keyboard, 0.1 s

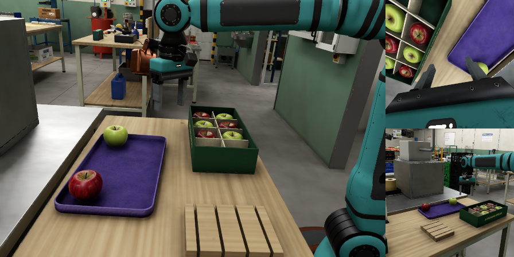R -43 240 735, 0 100 0, -67 0 -74, 73. Camera 1238, 3 39 92, 100 -8 0

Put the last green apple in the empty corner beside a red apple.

> a22 f2 s1
